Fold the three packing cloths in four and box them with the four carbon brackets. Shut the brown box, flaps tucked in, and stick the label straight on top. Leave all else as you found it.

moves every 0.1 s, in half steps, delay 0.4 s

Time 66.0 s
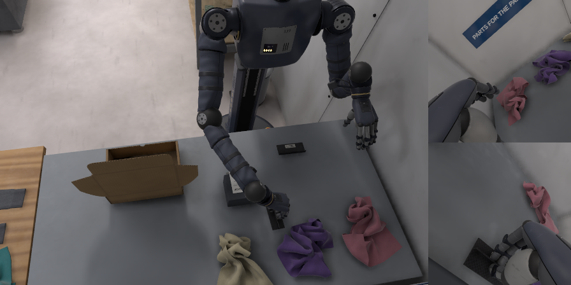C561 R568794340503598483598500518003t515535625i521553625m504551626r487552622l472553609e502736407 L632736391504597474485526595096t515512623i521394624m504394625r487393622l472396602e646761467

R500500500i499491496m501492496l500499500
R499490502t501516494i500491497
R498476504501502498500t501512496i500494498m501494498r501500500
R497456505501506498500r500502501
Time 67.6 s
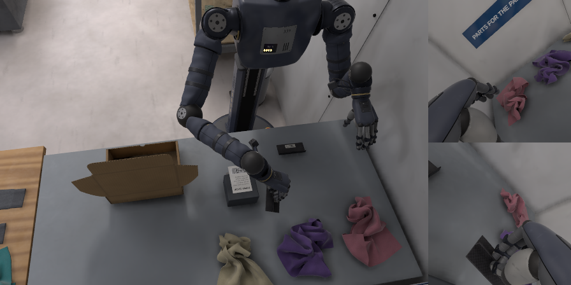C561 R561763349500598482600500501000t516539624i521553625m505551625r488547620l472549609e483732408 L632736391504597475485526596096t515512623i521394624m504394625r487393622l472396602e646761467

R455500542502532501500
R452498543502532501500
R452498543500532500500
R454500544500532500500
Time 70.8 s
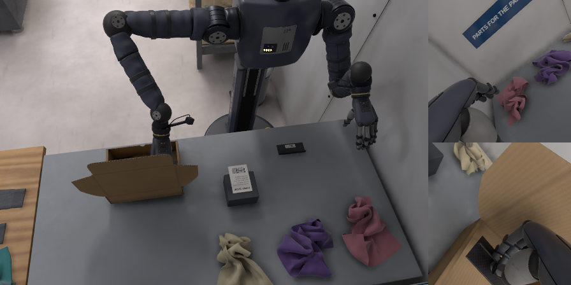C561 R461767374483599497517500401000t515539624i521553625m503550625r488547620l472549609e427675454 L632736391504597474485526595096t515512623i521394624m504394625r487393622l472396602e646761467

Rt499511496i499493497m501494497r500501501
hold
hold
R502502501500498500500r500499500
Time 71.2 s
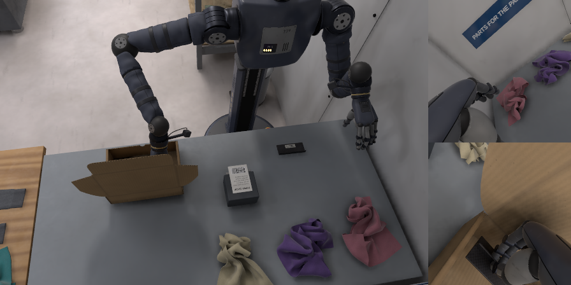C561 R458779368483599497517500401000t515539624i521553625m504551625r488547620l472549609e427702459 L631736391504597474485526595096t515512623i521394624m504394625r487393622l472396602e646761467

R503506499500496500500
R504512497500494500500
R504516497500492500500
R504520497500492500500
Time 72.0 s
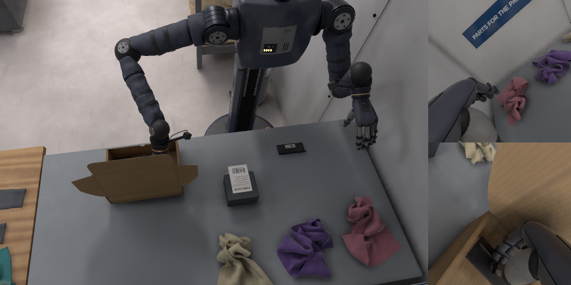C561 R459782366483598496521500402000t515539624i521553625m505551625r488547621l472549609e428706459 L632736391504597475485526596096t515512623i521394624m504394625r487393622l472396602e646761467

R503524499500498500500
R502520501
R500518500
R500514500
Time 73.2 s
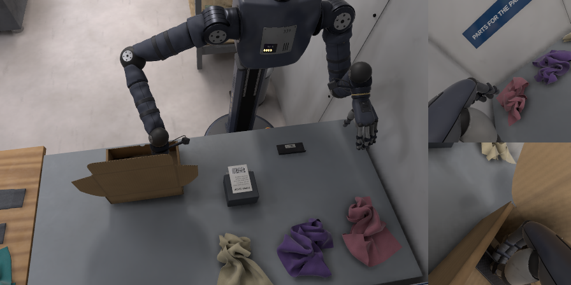C561 R460793365484599495530500405000t515539624i521553625m505551625r488547621l472549609e430715459 L632736391504597475485526595096t515512623i521394624m504394625r487393622l472396602e646761467

R500498500t500498500i500503500m500503500r500503500l500503500
Rt500497500i500504500m500504500r500505500l499505500
Rt500492500i500508500m500511500r500513501l500511500
Rt500494500m500512501r500510500l500511500
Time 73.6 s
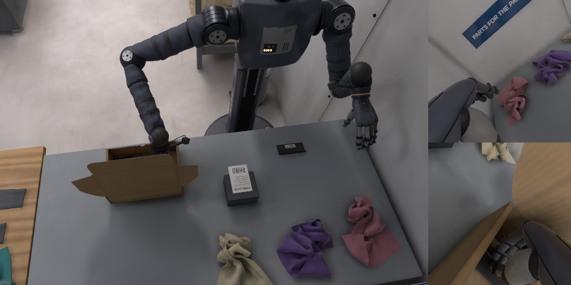C561 R460793366484599495530500405000t515537625i521553625m505551626r488547621l472549609e430715459 L632736391504597475485526596096t515512623i521394624m504394625r487393622l472396602e646761467

Rt500497500m500510500r500508500
Rm499506499r500505500l500506500
hold
hold
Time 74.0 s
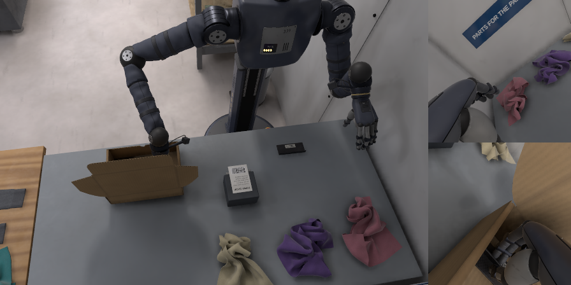C561 R459793366484599495530500405012t515532625i521560625m505558625r488556622l472557609e430715459 L632736391504597475485526595096t515512623i521394624m504394625r487393622l472396602e646761467

hold
Rm500500501
R500498500
R500488504m500499501
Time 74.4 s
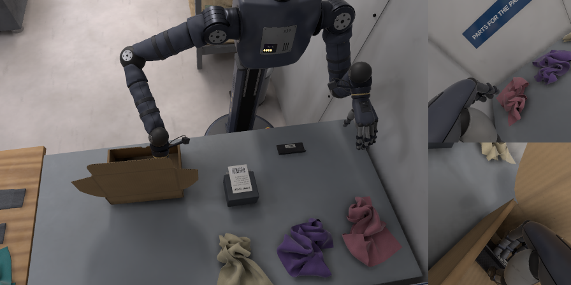C561 R460793366484599495530500405019t515531625i521563625m504566624r488563622l472565609e430715459 L632736391504597475485526595096t515512623i521394624m504394625r487393622l472396602e646761467

R498474513m500498500
R494456522m500497500
R494442526
R501428525502502496500
R510420520502506492500e501332458
R523418518503508490500e513350464
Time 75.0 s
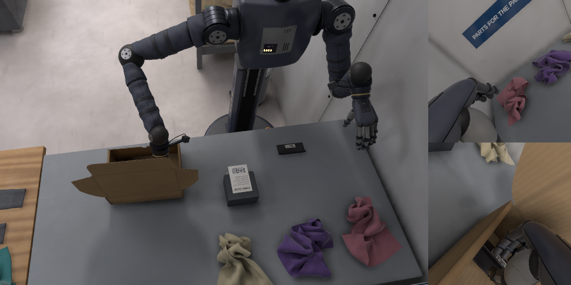C561 R459790367484598495530500405018t515531625i521563625m504565625r488563622l472565609e429711459 L632736391504597475485526596096t515512623i521394624m504394625r487393622l472396602e646761467

R531418518504510491500
R550436520504508491500
R568458520504504493500
R582482518504500493500
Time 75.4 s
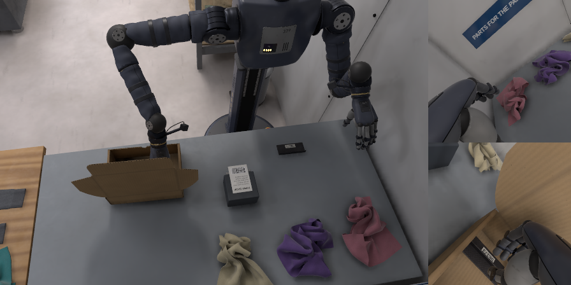C561 R460776372486599495528499404017t515531625i521563625m504563625r488563622l472565609e426684455 L631736391504597474485526595096t515512623i521394624m504394625r487393622l472396602e646761467

R589494514503498495500
R574500512e486626520
R555498511e495654533 Le500502496
R548498510499498497500e509640522
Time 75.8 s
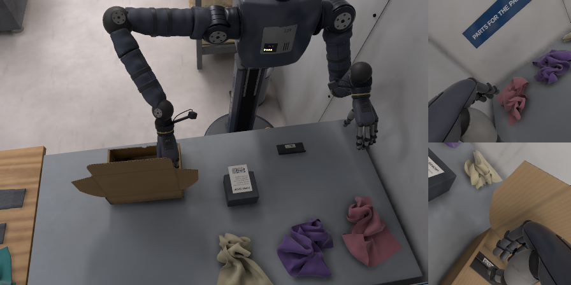C561 R471762376492600498523500403017t515531625i521563625m504563625r488563622l472565609e428670454 L632736391504597475485526595096t515512623i521394624m504394625r487393622l472396602e646761468

R555498511
R572500513502498496500
R587496514
R592498516502496496500
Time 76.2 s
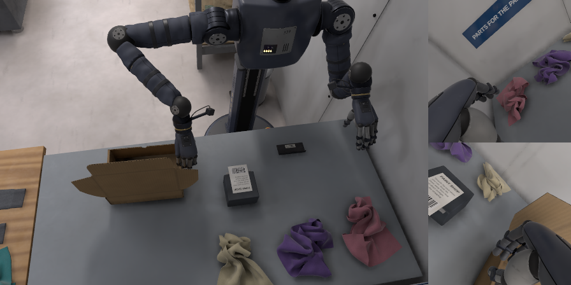C561 R486762378494600499524500403017t515531625i521563625m504563625r488563622l472565609e426694457 L632736391504597475485526596096t515512623i521394624m504394625r487393622l472396602e646761466

R592498516
R590498517500498496500
R590500517
R591502520501498498500
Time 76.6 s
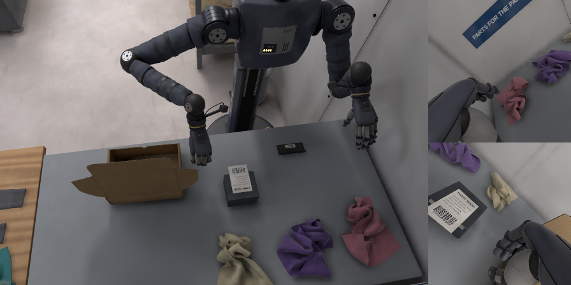C561 R500761381497600499525500403017t515531625i521563625m504563625r488563622l472565609e432718455 L631736391504597474485526595096t515512623i521394624m504394625r487393622l472396602e646761467

R591504520501498498500
R590508522501500498500
R588510525501504498500
R587512527
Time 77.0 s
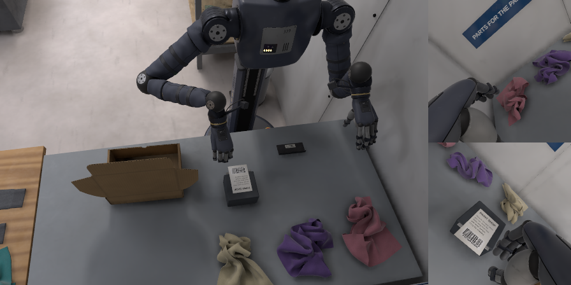C561 R520761385499600499527500404017t515531625i521563625m504563625r488563622l472565609e445735446 L632736391504597474485526595096t515512623i521394624m504394625r487393622l472396602e646761467

R587514527500504500500
R587514527
R587514527500502500500
R587514527500504500500
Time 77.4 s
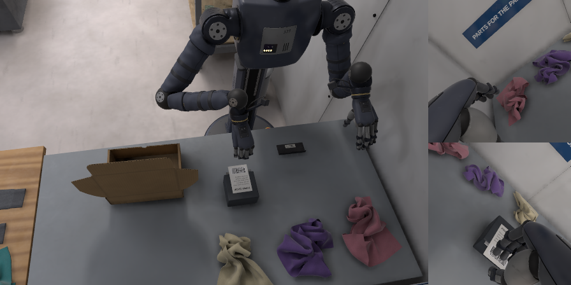C561 R539762389500600500526500403017t515531625i521563625m504563625r488563622l472565609e463747438 L632736391504597475485526595096t515512623i521394624m504394625r487393622l472396602e646761467

R587514527500504500500e585516490
R586514529500504500500e581512493
R584514528500504500500e581510497
R585518526500504500500
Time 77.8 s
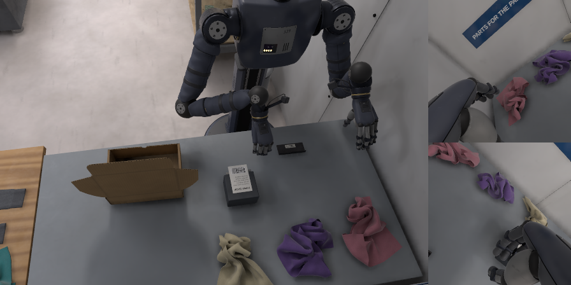C561 R558765395500600500524500403017t515531625i521563625m504563625r488563622l472565609e482755434 L632736391504597475485526595096t515512623i521394624m504394625r487393622l472396602e646761467

R582522524500506500500
R570530521498506499500
R553536515498506499500
R534534508501506498500
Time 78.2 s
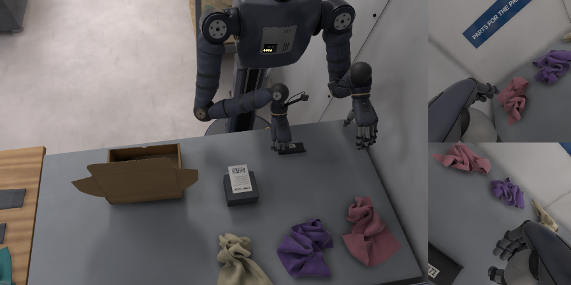C561 R576768401500600500521500402017t515531625i521563625m504563625r488563622l472565609e500758432 L632736391504597475485526596096t515512623i521394624m504394625r487393622l472396602e646761467

R519524503501504498500
R508512502
R502504501500502500500
hold
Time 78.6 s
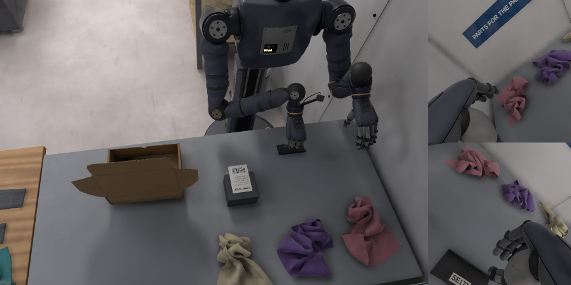C561 R591775405499600500516500401017t515531625i521563625m504563625r488563622l472565609e514760435 L632736391504597475485526595096t515512623i521394624m504394625r487393622l472396602e646761467

hold
R500504500
R500510500500498500500
R500516500
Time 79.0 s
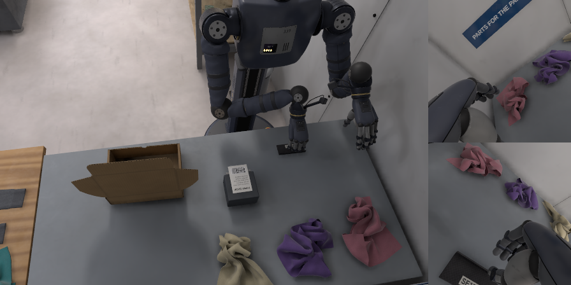C561 R594778405500600500514500401017t515531625i521563625m504563625r488563622l472565609e516760437 L632736391504597475485526595096t515512623i521394624m504394625r487393622l472396602e646761467

R499520497500498500500
R499524497500498500500
R501528498e487500498
R501528498500496500500e487500498
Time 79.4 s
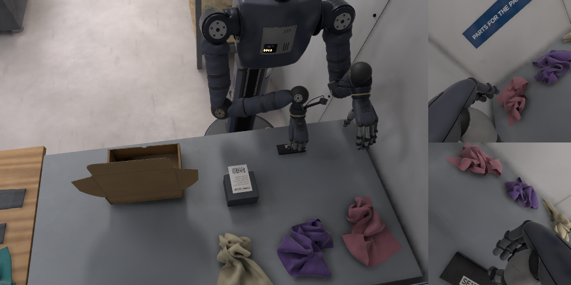C561 R594779405500600500514500401017t515531625i521563625m504563625r488563622l472565609e515761437 L632736391504597475485526595096t515512623i521394624m504394625r487393622l472396602e646761467

R501528498e488502503
R500530500
R500528500
R500526500
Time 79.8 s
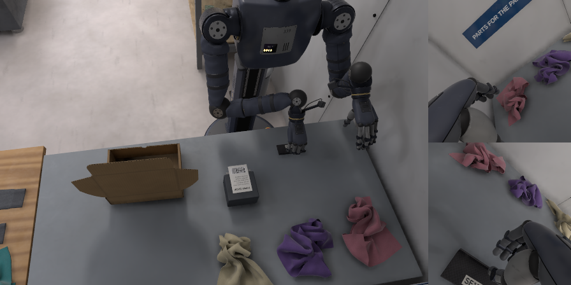C561 R594784405500600500516500401017t515531625i521563625m504563625r488563622l472565609e513761438 L632736391504597475485526595096t515512623i521394624m504394625r487393622l472396602e646761467

R500522500
R500518500
R500512500
hold
